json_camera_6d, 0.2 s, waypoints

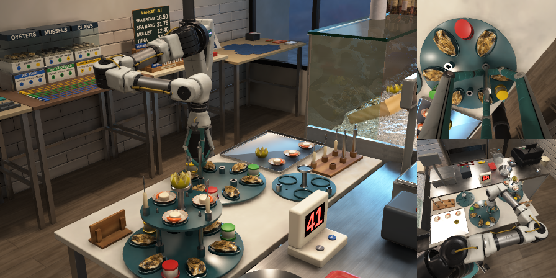R -30 88 1793, 2 93 36, -76 -22 61, 8, tips 0 -12 198, 9 5 199, -8 4 199. Base. Camera 820, -2 -93 -36
{"arm": {"position": [-0.030, 0.088, 1.793], "rotation": [-0.650, 0.283, -0.705, -0.760, -0.223, 0.611], "gripper": 0.008, "thumb": [0.000, -0.012, 0.198], "index": [0.009, 0.005, 0.199], "middle": [-0.008, 0.004, 0.199]}, "base": [0.000, 0.000, 0.000]}

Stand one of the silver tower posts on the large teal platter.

{"arm": {"position": [-0.030, 0.093, 1.795], "rotation": [-0.643, 0.290, -0.709, -0.766, -0.215, 0.606], "gripper": 0.000, "thumb": [0.000, 0.001, 0.193], "index": [-0.010, -0.005, 0.191], "middle": [0.010, -0.006, 0.190]}, "base": [0.000, 0.000, 0.000]}
